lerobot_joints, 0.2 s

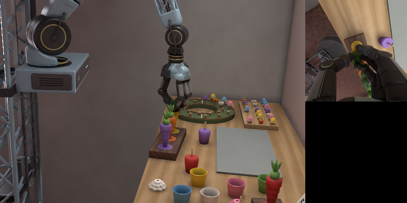R joints -28 31 -20 131 27 23 20, 532 90 143, 0 0 -100, 82 -57 0, 19, tips 0 -18 174, 30 7 174, 0 25 179, -30 7 174. Torso joints 582. Base. Camera 416 -1494 636, 2 96 -29, 100 -1 3
{"j1.pos": -28.3, "j2.pos": 30.5, "j3.pos": -20.1, "j4.pos": 130.7, "j5.pos": 27.3, "j6.pos": 22.6, "j7.pos": 19.8, "grip.pos": 13, "thumb_x.pos": 0.0, "thumb_y.pos": -17.9, "thumb_z.pos": 174.3, "index_x.pos": 30.3, "index_y.pos": 6.7, "index_z.pos": 173.6, "middle_x.pos": 0.0, "middle_y.pos": 24.7, "middle_z.pos": 179.0, "ring_x.pos": -30.3, "ring_y.pos": 7.3, "ring_z.pos": 174.1, "t1.pos": 581.5, "forward.pos": 0.0, "left.pos": 0.0, "turn_left.pos": 0.0}

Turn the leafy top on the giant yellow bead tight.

{"j1.pos": -30.6, "j2.pos": 31.2, "j3.pos": -22.8, "j4.pos": 130.7, "j5.pos": 31.4, "j6.pos": 23.1, "j7.pos": 28.8, "grip.pos": 3, "thumb_x.pos": 0.0, "thumb_y.pos": -1.3, "thumb_z.pos": 166.8, "index_x.pos": 30.3, "index_y.pos": 7.2, "index_z.pos": 173.7, "middle_x.pos": 0.0, "middle_y.pos": 3.3, "middle_z.pos": 172.3, "ring_x.pos": -30.3, "ring_y.pos": 7.5, "ring_z.pos": 173.8, "t1.pos": 581.3, "forward.pos": 0.0, "left.pos": 0.0, "turn_left.pos": 0.0}
